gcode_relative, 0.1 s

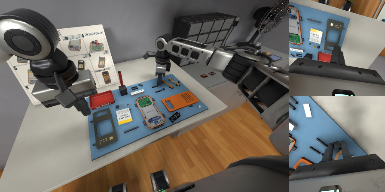R 548 -224 23, 0 0 -100, 91 -42 0, 26. L 338 105 140, 0 0 -100, -15 99 0, 0. Base. Head -15 47. Camera 117 -20 405, 65 -17 -74, -26 -97 0

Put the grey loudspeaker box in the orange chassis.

T1 G91 G1 X0.0 Y0.0 Z0.0 A0.0 B0.0 C0.0 S22.0
